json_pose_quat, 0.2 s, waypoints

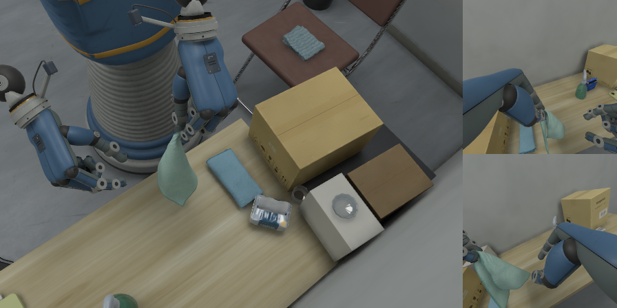R 587 -340 974, 43 63 -65, 82 -57 0, 22, tips 26 42 198, 28 108 200, 11 70 119, -19 64 106. L 650 -175 1085, 0 -35 -94, -100 0 0, 0, tips 27 -58 199, 31 -83 200, 11 -72 101, -18 -68 90. Camera 1036 -416 1915, -30 32 -90, 61 79 7
{"right": {"position": [0.587, -0.340, 0.974], "rotation": [0.196, -0.805, -0.418, -0.372], "gripper": 0.022, "thumb": [0.026, 0.042, 0.198], "index": [0.028, 0.108, 0.200], "middle": [0.011, 0.070, 0.119], "ring": [-0.019, 0.064, 0.106]}, "left": {"position": [0.650, -0.175, 1.085], "rotation": [0.123, 0.696, -0.696, 0.127], "gripper": 0.000, "thumb": [0.027, -0.058, 0.199], "index": [0.031, -0.083, 0.200], "middle": [0.011, -0.072, 0.101], "ring": [-0.018, -0.068, 0.090]}}

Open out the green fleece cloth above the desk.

{"right": {"position": [0.588, -0.340, 0.973], "thumb": [0.027, 0.041, 0.198]}, "left": {"position": [0.650, -0.174, 1.085], "thumb": [0.028, -0.080, 0.192], "index": [0.034, -0.065, 0.194], "middle": [0.011, -0.072, 0.102]}}
